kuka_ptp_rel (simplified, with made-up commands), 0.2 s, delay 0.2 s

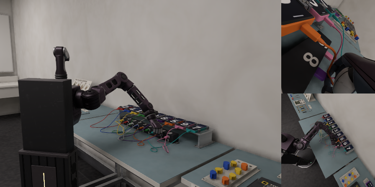R joints 110 13 136 93 2 29 -80, 339 -511 30, 1 0 -100, -69 -73 -1, 0, tips 13 32 90, 16 44 92, 6 38 53, -9 36 48, -18 35 43. Torso joints 646. Base. Camera -1143 -647 569, 97 16 -17, 17 -99 1

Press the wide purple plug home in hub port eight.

PTP_REL {A1 0.05, A2 -0.09, A3 0.00, A4 0.07, A5 0.01, A6 0.03, A7 0.02}
GRIP(16.6)
SET_thumb({thumb_x 0.6, thumb_y -3.5, thumb_z 0.1})
SET_index({index_x -1.0, index_y 2.6, index_z -0.3})
SET_middle({middle_x 0.0, middle_y 0.2, middle_z 0.9})
